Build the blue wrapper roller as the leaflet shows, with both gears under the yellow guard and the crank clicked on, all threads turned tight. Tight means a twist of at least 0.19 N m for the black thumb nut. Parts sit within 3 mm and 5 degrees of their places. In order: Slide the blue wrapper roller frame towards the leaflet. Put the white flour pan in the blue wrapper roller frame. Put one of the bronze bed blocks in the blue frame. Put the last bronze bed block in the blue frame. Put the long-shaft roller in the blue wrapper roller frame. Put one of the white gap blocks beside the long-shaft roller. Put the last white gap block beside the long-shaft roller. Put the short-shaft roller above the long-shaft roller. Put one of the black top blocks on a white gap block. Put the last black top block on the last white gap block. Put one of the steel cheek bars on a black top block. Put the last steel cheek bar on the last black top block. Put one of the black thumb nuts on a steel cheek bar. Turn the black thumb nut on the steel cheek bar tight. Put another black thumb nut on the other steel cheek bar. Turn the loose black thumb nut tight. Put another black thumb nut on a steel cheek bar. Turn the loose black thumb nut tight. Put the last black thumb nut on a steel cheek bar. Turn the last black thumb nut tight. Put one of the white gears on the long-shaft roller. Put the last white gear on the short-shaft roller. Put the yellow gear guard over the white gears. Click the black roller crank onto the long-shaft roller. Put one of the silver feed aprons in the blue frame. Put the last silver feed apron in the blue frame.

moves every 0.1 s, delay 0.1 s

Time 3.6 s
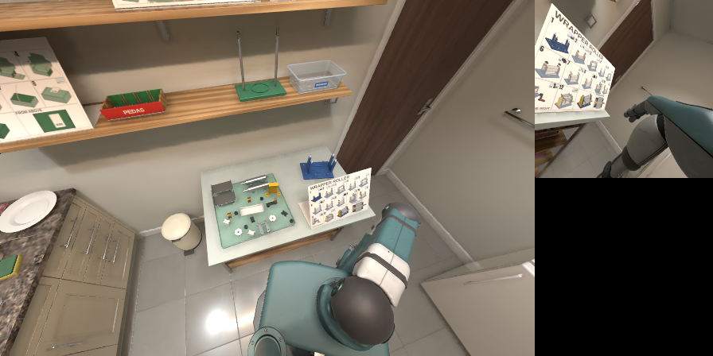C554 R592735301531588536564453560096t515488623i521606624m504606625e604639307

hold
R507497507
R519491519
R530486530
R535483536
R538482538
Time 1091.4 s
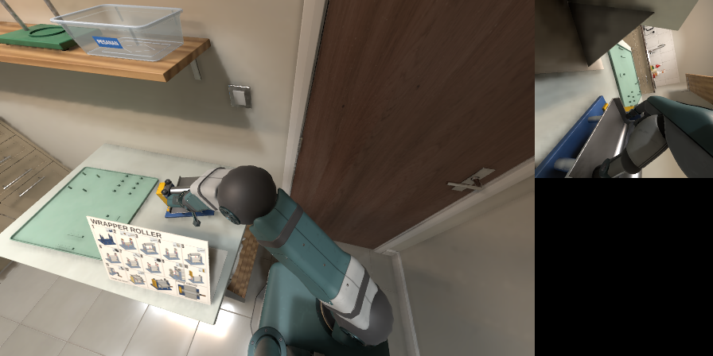C554 R406678343495585552400493502061t522494624i518605624m506535576e489569285

Ri510488503
Ri511490502
hold
R500501500500500500500i506492501
Ri503491501
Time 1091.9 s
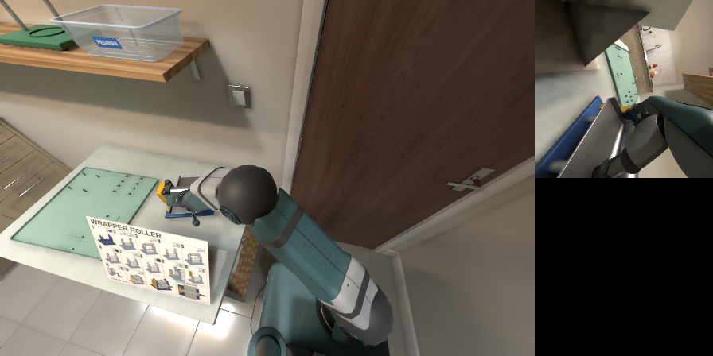C554 R405677343493585552400491502060t522493624i524602625m506535576e489569285

R501502499i498492501
Ri492494501
Ri489495502
Ri489491502
Rt496500500i492494501
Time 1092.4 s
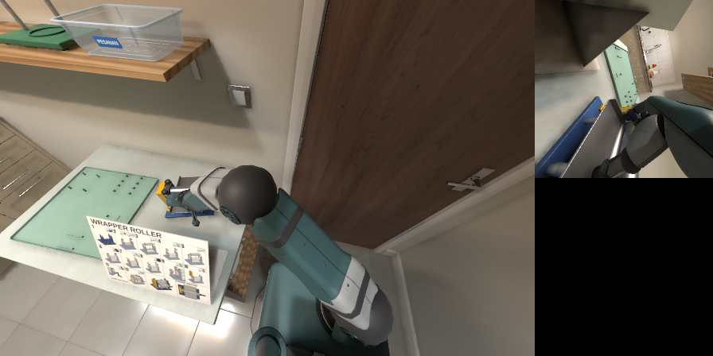C554 R405677343493585552400490502058t522493624i520599626m506535576e489569285

Ri501502500
Ri506507499
Ri508507499
hold
hold
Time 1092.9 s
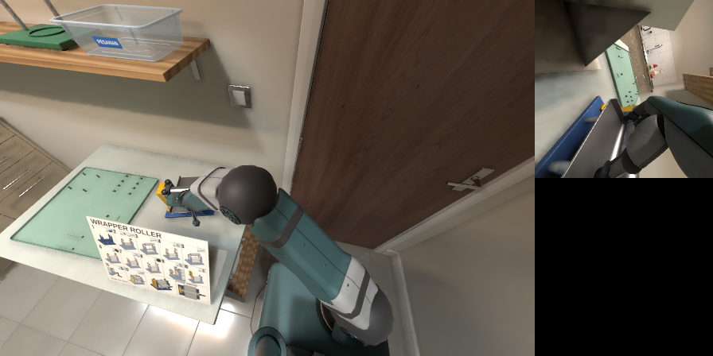C554 R406677343494585552400491502058t518493624i519599626m506535576e489569285

Ri502501500
Ri502502499
Ri502506498
Ri501510496
Ri500510496
Ri499510496
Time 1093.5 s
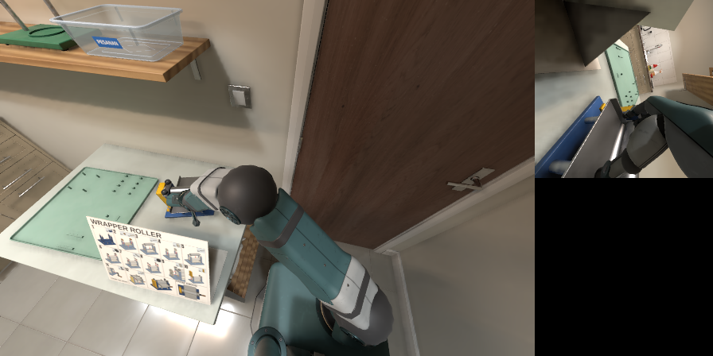C554 R405677343494585552400491502061t518493624i522604625m506535576e489569285

Ri499505498
R500498500i499497501
R500486500i500491503
R501471499i500491503
R508460494
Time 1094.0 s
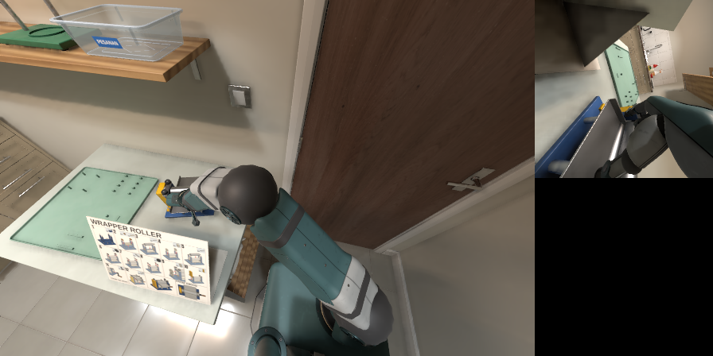C554 R405675343494585552400491502062t518493624i521606624m506535576e490568284

R515456488
R523457481
R529461477500499499500
R531463476
R530465477
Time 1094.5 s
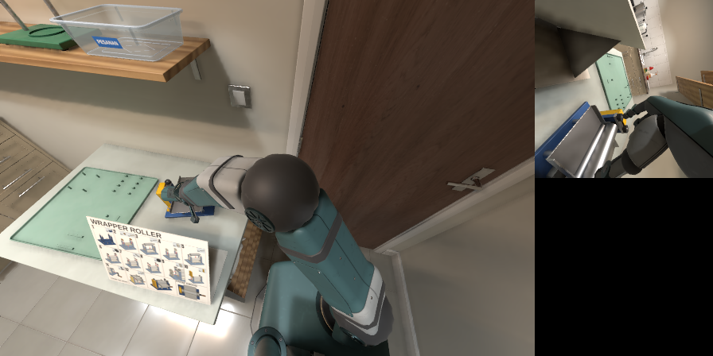C554 R414654336493585552400491501059t518493624i521601625m506535576e503552275

R525478481
R517494487
R508502494
R502501498500500499500
hold
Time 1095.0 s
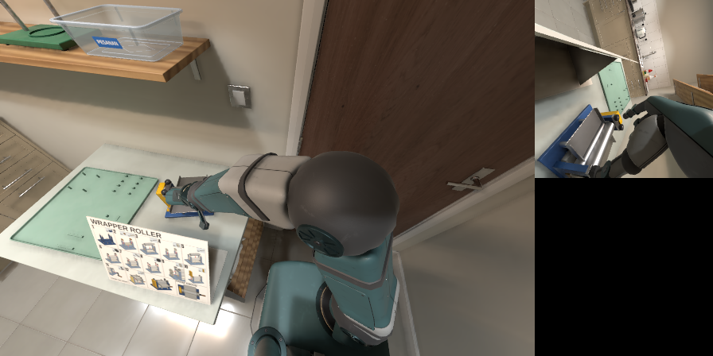C554 R425645327493585552400491501059t518493624i521601625m506535576e514544267

R501500500500500500500
hold
hold
hold
hold
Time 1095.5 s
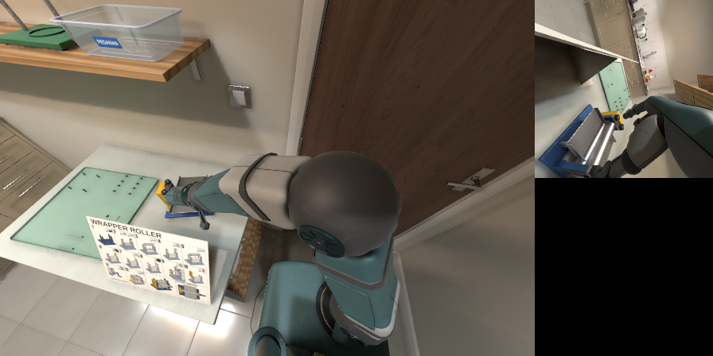C554 R425645327493585552400491500059t518493624i521601625m506535576e514544267

hold
hold
hold
hold
hold
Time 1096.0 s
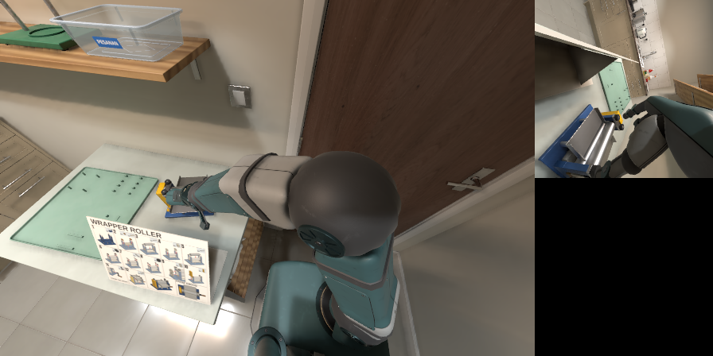C554 R425645327493585552400491500059t518493624i521601625m506535576e514544267

hold
hold
hold
hold
hold
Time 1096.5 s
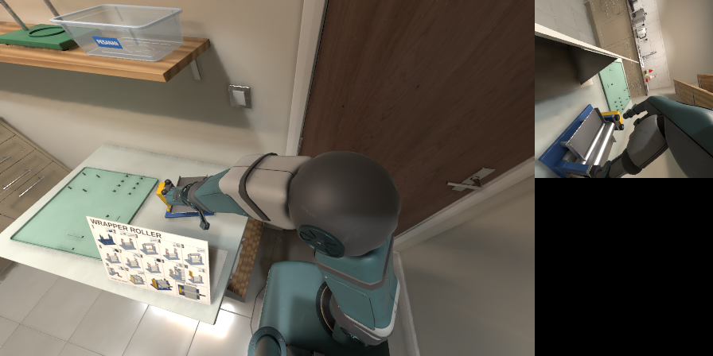C554 R425645327493585552400491500059t518493624i521601625m506535576e514544267

done
